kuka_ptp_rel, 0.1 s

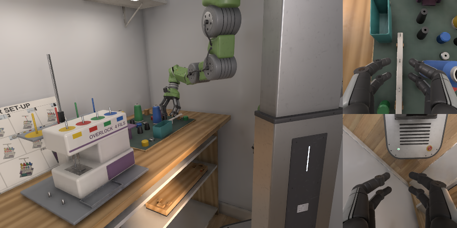R joints -28 -47 41 76 24 -83 -38, 229 -118 649, 0 0 -100, 0 100 0, 40, tips 18 -28 146, 18 28 147, -18 28 147, -18 -28 147. L joints 8 4 63 27 31 -138 -95, 486 342 877, -31 31 -90, 72 69 -1, 38, tips 18 27 146, 18 -27 147, -18 -27 146, -18 27 146. Torso joints 739. Base. Camera -758 586 1236, 94 -20 -27, -22 -97 -7

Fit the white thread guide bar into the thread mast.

R: GRIP(39.9)
L: PTP_REL {A1 -0.05, A2 0.64, A3 -2.16, A4 0.19, A5 -1.35, A6 2.19, A7 -0.95}
L: GRIP(38.0)
